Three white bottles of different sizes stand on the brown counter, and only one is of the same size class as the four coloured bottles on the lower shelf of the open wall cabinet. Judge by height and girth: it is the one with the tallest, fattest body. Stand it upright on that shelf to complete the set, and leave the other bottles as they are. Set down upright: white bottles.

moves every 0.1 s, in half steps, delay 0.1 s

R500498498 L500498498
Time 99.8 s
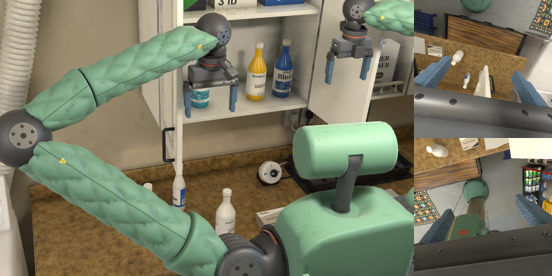C530 R607644595500600500595500533110e721606543 L505645539500600500405500467110e412622461

L493510495500500498500
L482526490503502496500
L464546485504504493500
L451564482504504491500e453576468
L443580481502502488500e450590462
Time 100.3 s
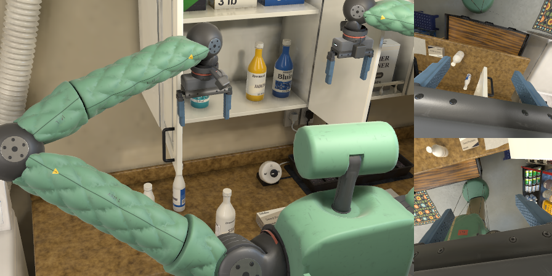C530 R607644596500600500595500532110e721607543 L499655537505600502405505469110e405634456

L442586482501502486500e450598462
L443592487499500485500e452604462
L447590490499500485500e463600462
L453592493497498485500e467600461
L456594495495496485500e472598464
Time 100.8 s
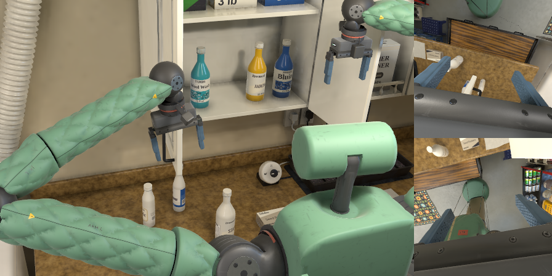C530 R606644595500600500595500533110e721606543 L484679534518598501406518469110e393660444

R507498497 L460594496495496485500e479592463
L462596495493496484500e485586462
L469596494493494484500e489580461
L474598495493492482500e495576464
L481602494493490482500e499568463
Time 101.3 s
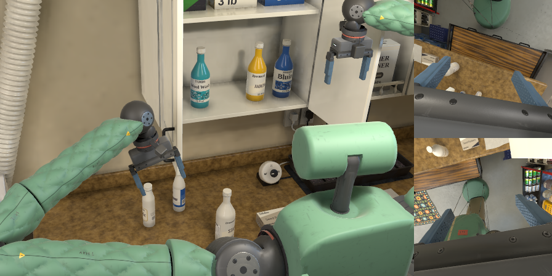C530 R607644595500600500595500533110e721607543 L474706534534594496412530463110e390684433

L488602498493490482500
L497602505493490482500
L507604516493488482500
L517598526491486482500
L526596534491484482500
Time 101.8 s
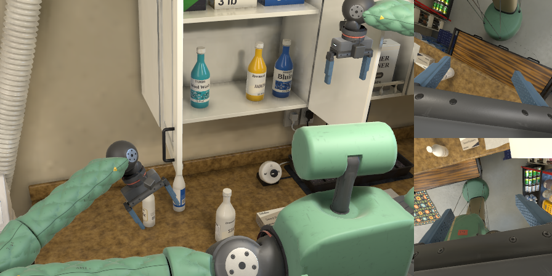C530 R607644595500600500595500532110e721607543 L473734537550586493423541452110e390696428

L533592541492484480500
L538590546490484478500e490476563
L541582551488482477500
L544580556488480477500
L546578558488480477500
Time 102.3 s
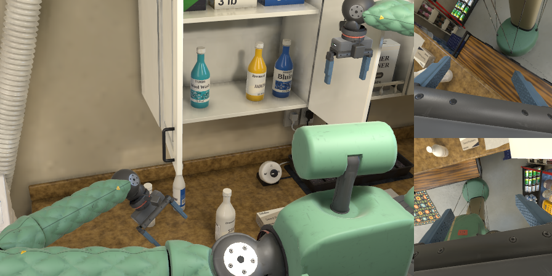C530 R606644595500600500595500533110e721606543 L482758549567574494440549436110e387692444

L549576561487478475500e493486607
L549568563487478473500
L548562567487476473500
L546556568485476473500
L542548567487476473500
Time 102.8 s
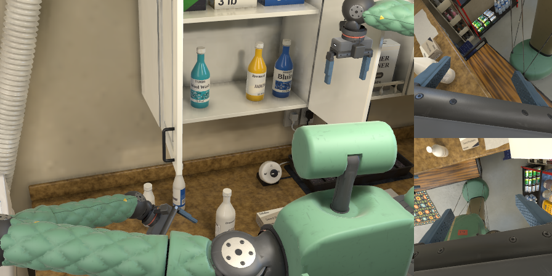C530 R607644595500600500595500532110e721606543 L494777566583555500467550420110e387694469

L540542565487476473500e508544583
L538536565487476473500
L534528564487476475500
L531524559487474475500
L526518554487472475500
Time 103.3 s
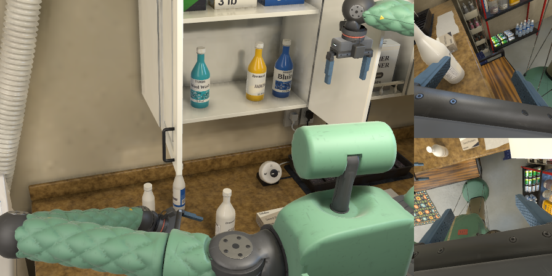C530 R607644595500600500595500533110e721607543 L503788583593535513497543410110e389707485

L521514547488470477500
L518508542488470479500
L515506536488468479500e507550505
L514504531487468481500e507550497
L513504527485468481500e506552491
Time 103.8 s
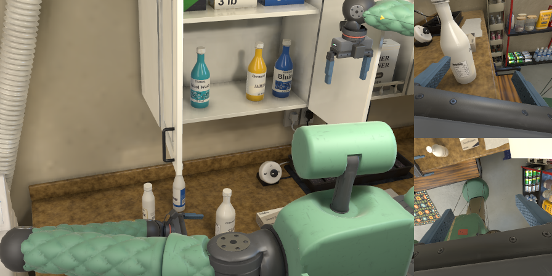C530 R607644595500600500595500533110e721607543 L508792593591521535528529409110e390721485

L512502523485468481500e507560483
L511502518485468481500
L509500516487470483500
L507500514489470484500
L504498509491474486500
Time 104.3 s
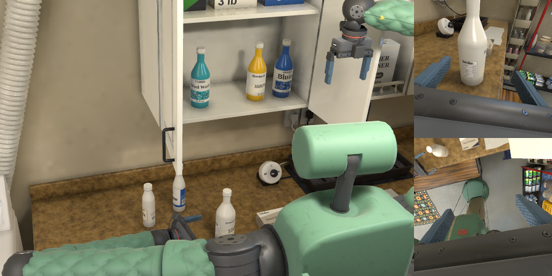C530 R607644595500600500595500532110e721607543 L510793599581513557556511418110e392737477

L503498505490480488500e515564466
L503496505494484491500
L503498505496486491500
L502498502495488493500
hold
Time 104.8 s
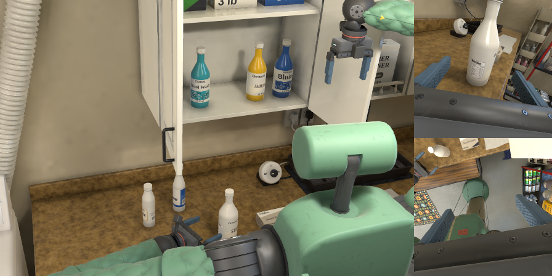C530 R607644595500600500595500533110e721607543 L510793600573510567568500427110e396751468

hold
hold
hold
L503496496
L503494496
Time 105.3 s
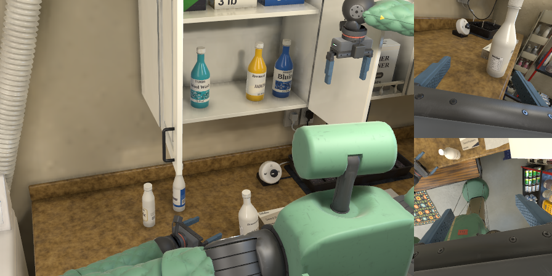C530 R607644595500600500595500533110e721607543 L510793600573510568568500427110e396751468

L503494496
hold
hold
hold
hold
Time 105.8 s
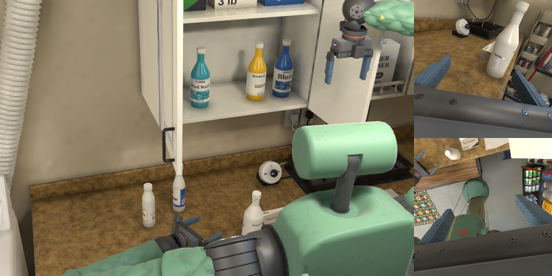C530 R607644595500600500595500532110e721607543 L510793600573510568568500427110e396751468

hold
L524500505
L550500514502502500500
L579502524502506500500
L598504532500508500500
